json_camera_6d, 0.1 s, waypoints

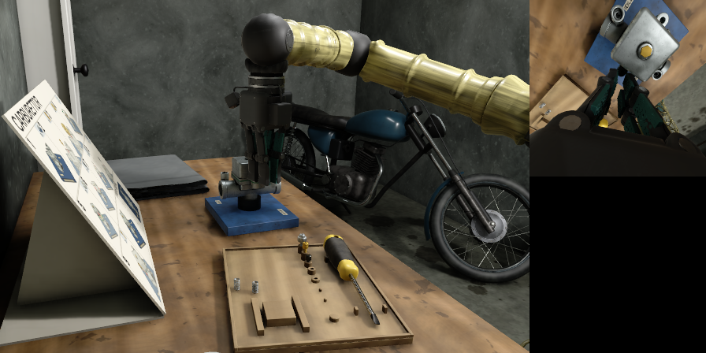R -1 -8 856, -2 96 28, 77 -16 62, 12. Camera 1164, 1 -96 -28
{"arm": {"position": [-0.001, -0.008, 0.856], "rotation": [-0.643, -0.224, 0.733, 0.766, -0.161, 0.623], "gripper": 0.012}}

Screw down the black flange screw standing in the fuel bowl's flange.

{"arm": {"position": [-0.003, -0.007, 0.855], "rotation": [-0.572, -0.239, 0.784, 0.820, -0.141, 0.555], "gripper": 0.000}}
